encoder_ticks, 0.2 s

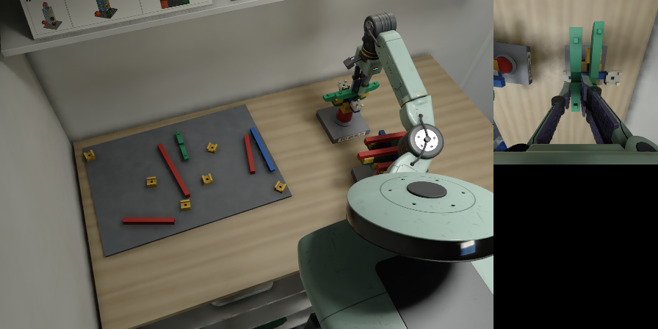R joints 61 107 -77 58 -82 110 -90, 763 -311 226, 1 1 -100, 100 1 1, 15. Torso joints 612. Base. Camera -95 398 1250, 54 -20 -81, -33 -94 1
2737,3267,1175,2704,1120,3294,1027,15,612,0,0,2048

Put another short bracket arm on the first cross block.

2761,3260,1160,2715,1119,3283,1008,0,612,0,0,2048
